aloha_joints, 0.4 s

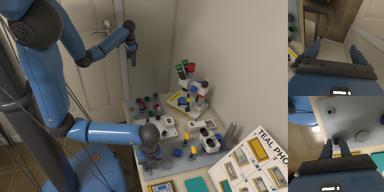R joints 26 -14 106 3 -93 71, 321 -324 31, 1 5 -100, 99 -12 0, 27. L joints 18 9 106 0 -115 -18, 457 335 162, 0 0 -100, 0 100 0, 94. Torso joints 726. Base. Camera 160 -731 801, 26 72 -65, 94 -35 -1
[0.306, 0.151, 1.848, 0.000, -1.999, -0.306, 1.00, 0.460, -0.242, 1.849, 0.045, -1.623, 1.236, 0.29, 0.726, 0.000, 0.000, 0.000]

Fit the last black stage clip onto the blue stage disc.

[0.306, 0.151, 1.848, 0.000, -1.999, -0.306, 1.00, 0.460, -0.242, 1.847, 0.045, -1.622, 1.236, 0.03, 0.726, 0.000, 0.000, 0.000]
